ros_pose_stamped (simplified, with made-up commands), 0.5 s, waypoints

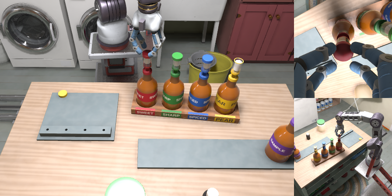R 723 139 294, 0 0 -100, 47 88 0, 22, tips 18 -18 147, 18 20 147, -18 19 147, -18 -19 147. Base. Camera 1485 74 862, -68 6 -73, 8 100 1
pose: {position: {x: 0.7228, y: 0.1390, z: 0.2941}, orientation: {x: 0.240, y: 0.971, z: -0.001, w: 0.001}}
gripper: {position: 0.0216}
thumb: {thumb_x: 0.0183, thumb_y: -0.0179, thumb_z: 0.1468}
index: {index_x: 0.0184, index_y: 0.0197, index_z: 0.1469}
middle: {middle_x: -0.0184, middle_y: 0.0189, middle_z: 0.1466}
ring: {ring_x: -0.0184, ring_y: -0.0191, ring_z: 0.1465}
base: {forward: 0.0000, left: 0.0000, turn_left: 0.000}

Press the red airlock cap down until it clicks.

pose: {position: {x: 0.7314, y: 0.1339, z: 0.2945}, orientation: {x: 0.240, y: 0.971, z: -0.001, w: 0.001}}
gripper: {position: 0.0017}
thumb: {thumb_x: 0.0183, thumb_y: -0.0072, thumb_z: 0.1469}
index: {index_x: 0.0184, index_y: 0.0089, index_z: 0.1469}
middle: {middle_x: -0.0184, middle_y: 0.0099, middle_z: 0.1467}
ring: {ring_x: -0.0184, ring_y: -0.0101, ring_z: 0.1466}
base: {forward: 0.0000, left: -0.0001, turn_left: 0.000}
